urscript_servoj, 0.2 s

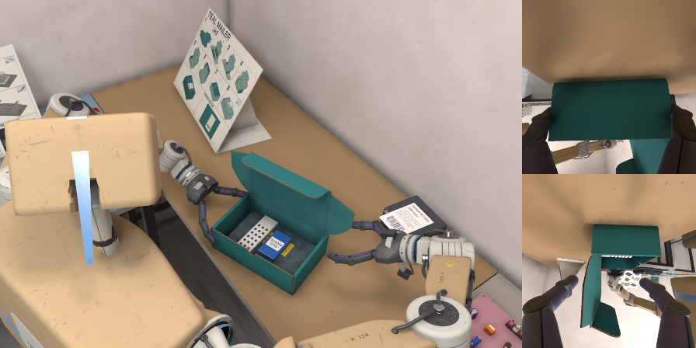R joints 98 39 -113 66 -25 64 -33, 497 -169 138, -8 88 -47, -100 -9 0, 92, tips 0 -54 146, 0 54 147. L joints 84 48 -113 94 -8 32 -28, 431 115 43, 7 -90 -44, 100 8 0, 126, tips 0 86 138, 0 -82 140. Torso joints 418. Base. Camera -194 -481 1019, 56 46 -68, 65 -76 3
servoj([1.7164, 0.6845, -1.9708, 1.1463, -0.4361, 1.1105, -0.5836]) # right
rq_move(69) # right
set_thumb([0.000, -0.054, 0.146]) # right
set_index([0.000, 0.054, 0.147]) # right
servoj([1.4732, 0.8444, -1.9709, 1.6389, -0.1399, 0.5498, -0.4911]) # left
rq_move(0) # left
set_thumb([0.000, 0.086, 0.138]) # left
set_index([0.000, -0.082, 0.140]) # left
set_torso([0.418])
set_base([0.000, 0.000, 0.0000])

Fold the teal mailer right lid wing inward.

servoj([1.7035, 0.6755, -1.9407, 1.1897, -0.4335, 1.0635, -0.5680]) # right
servoj([1.4740, 0.8467, -1.9712, 1.6443, -0.1385, 0.5428, -0.4941]) # left
set_thumb([0.000, 0.061, 0.147]) # left
set_index([0.000, -0.037, 0.150]) # left
set_base([0.000, 0.000, 0.0002])
